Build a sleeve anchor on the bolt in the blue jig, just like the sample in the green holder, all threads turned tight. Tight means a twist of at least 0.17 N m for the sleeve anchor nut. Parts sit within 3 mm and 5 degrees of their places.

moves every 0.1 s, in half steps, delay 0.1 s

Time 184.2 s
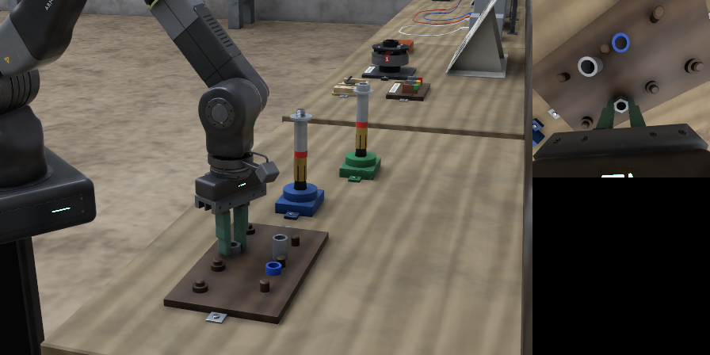C520 R483628525500600500431500427023e444492557

hold
R498480500
R501458504
R508440520500494500500
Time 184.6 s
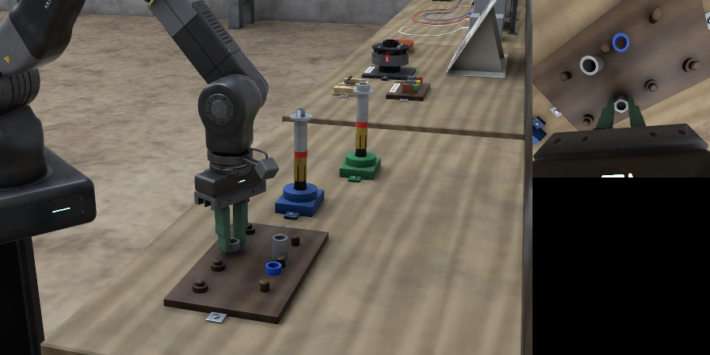C520 R483626525500600500431500427023e443491557

R516430537500488500500
R525428551500484500500
R531430561500480500500
R533432567500478500500
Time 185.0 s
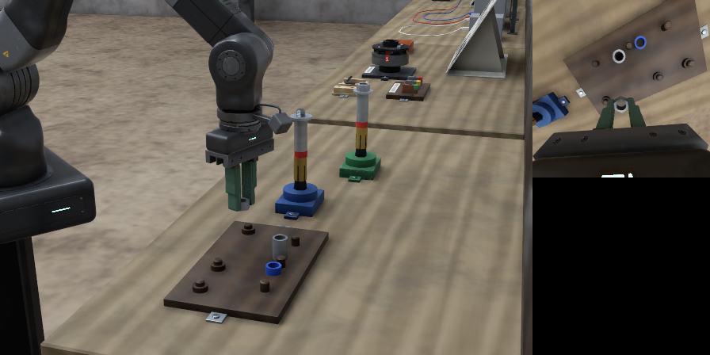C520 R488611534500600500439500421023e436484565

R535434570500478500500
R535436570502478500500
R537436570502478500500
R537438570502476499500
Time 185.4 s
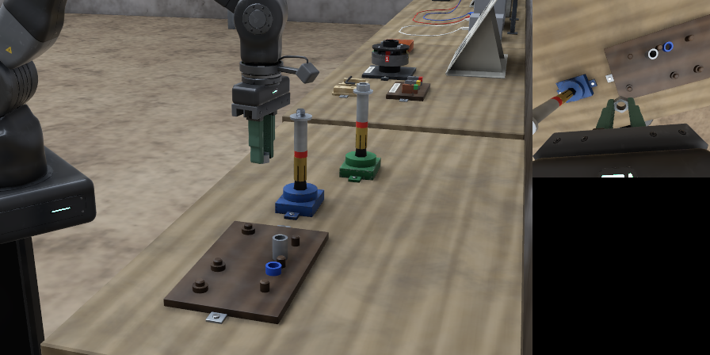C520 R498595551499600500455499411023e430478576

R534440572500476498500
R536444574500476500500
R539452577500476500500
R538472573502478500500
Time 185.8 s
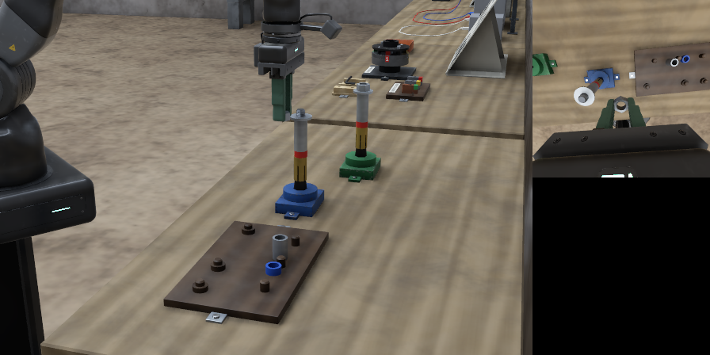C520 R505584566500600499471499404023e427477582

R532488565502480500500
R523502549500484500500
R513510530500490498500
R505506512
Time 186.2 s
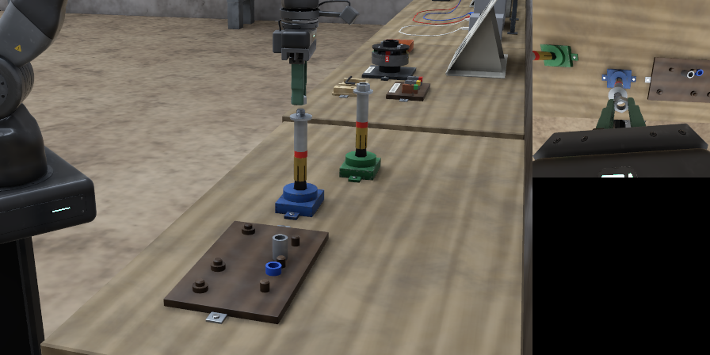C520 R512582579499600499484499401023e431479588

R500500502
hold
hold
R498504500
R498510500
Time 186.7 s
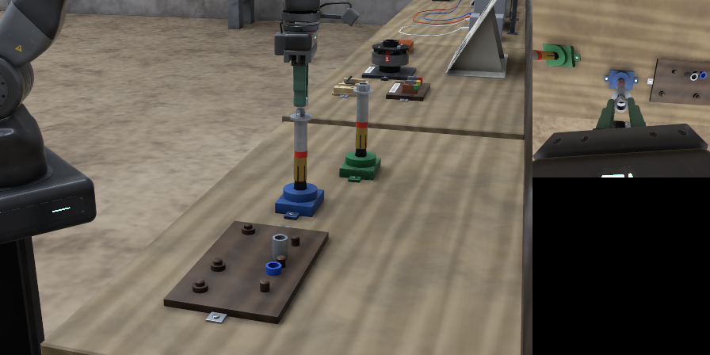C520 R513583580500600500485500401023e431479588

R498512500
R498510501
R498506501
R498502500
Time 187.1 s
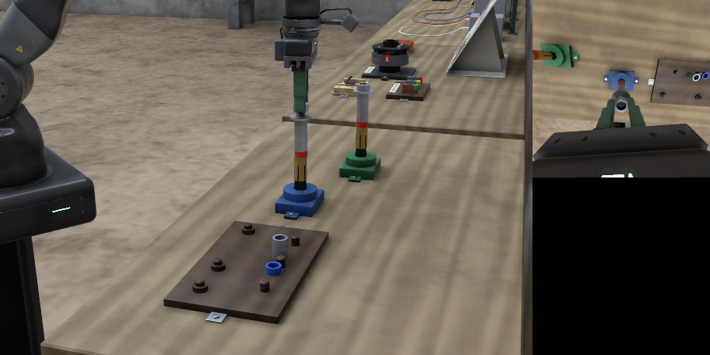C520 R513585580500600500485500401023e433480588

hold
hold
R498502500500536500500
R498502500500574500500
R496502499500594500500
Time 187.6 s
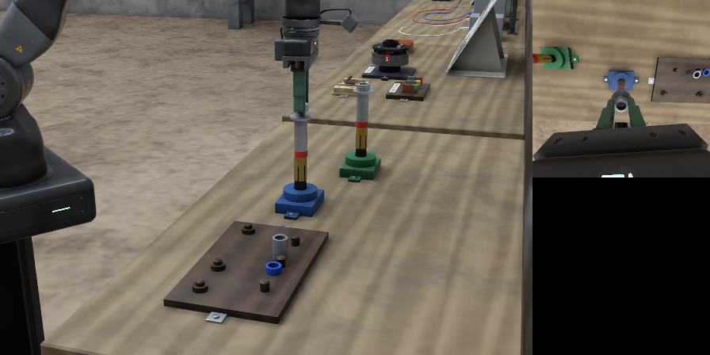C520 R513585580500600500474500403023e433480588

R496502499500600500500
R496502499500602500500
R496502499500604500500
R496502499500604500500
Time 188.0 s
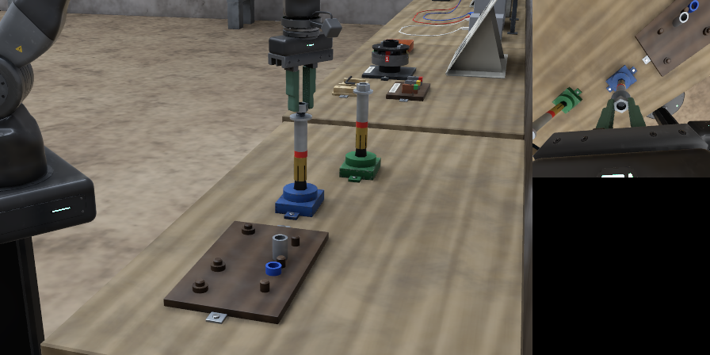C520 R512585580500600500416500446023e433480588

R496500499500604500500
R496500499500604500500
R496500499500604500500
R498500500500602500500
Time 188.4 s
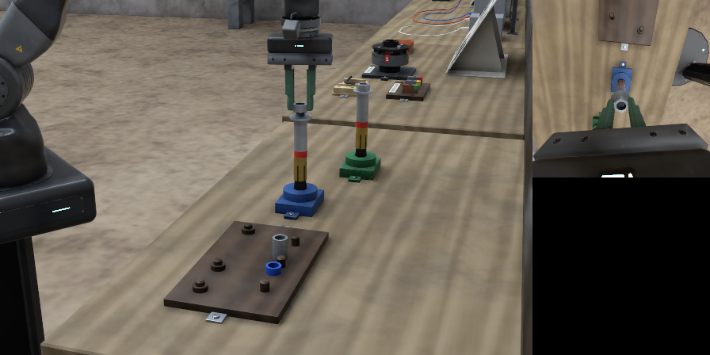C520 R512585579500600500403500523023e432480588

R498500501500602500500
R498500501500602500500
R496500499502602500500
R496500499502602500500
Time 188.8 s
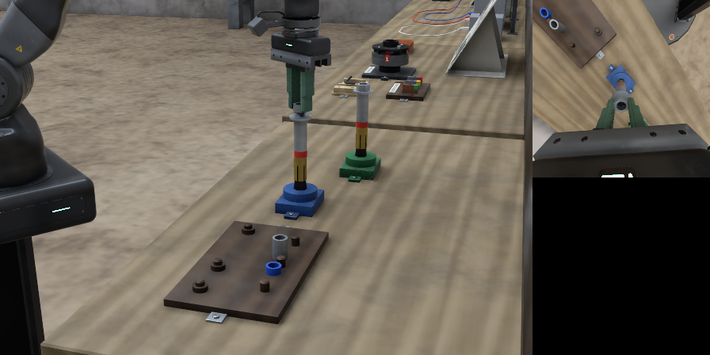C520 R512585580500600500447501585023e432480588

R498500501500602500500
R498500501500602502500
R498500501502604500500
R496500499502604500500
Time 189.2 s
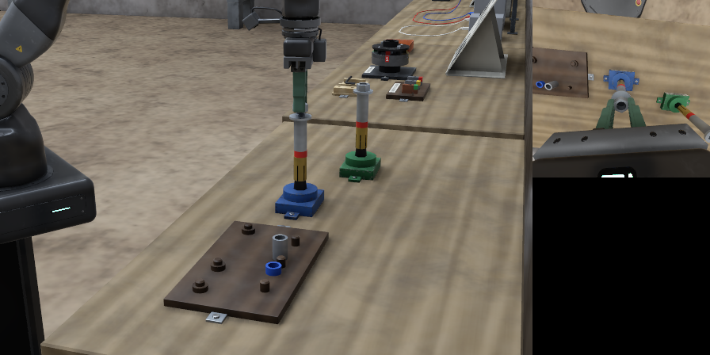C520 R512585580500600499523500597023e432480589

R498500501502602500500
R498500501500602500500
R498500501500602500500
R498500500502602500500
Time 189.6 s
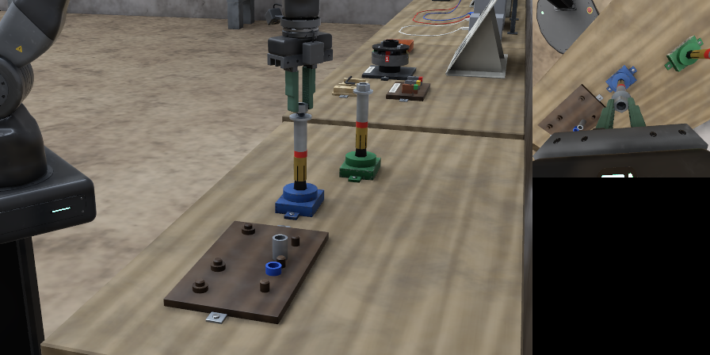C520 R512585580500600499585500552023e432480589

R498500500502602500500
R498498501502602500500
R498498501500602500500
R498498500500602500500
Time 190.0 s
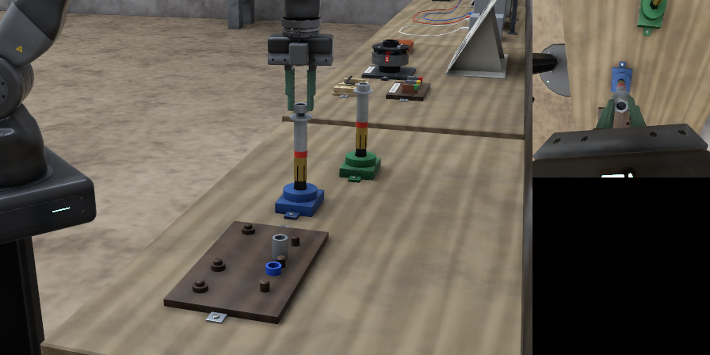C520 R512586580500600500597500477023e433480589

R498498500502602500500
R498498500502596500500
R498498500500584500500
R498498501500550500500
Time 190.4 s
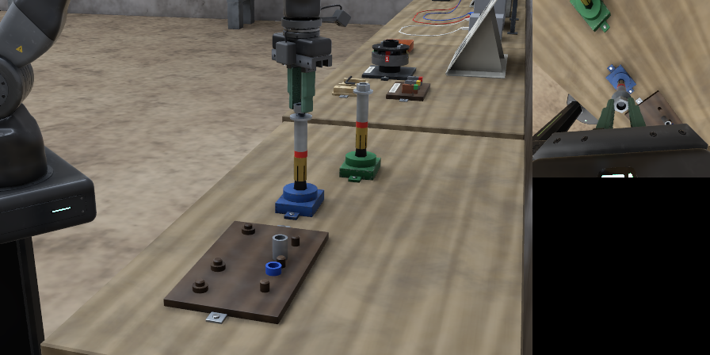C520 R513586580500600500554500416023e433480588

R498498501500516500500
hold
hold
R496498499502500500511
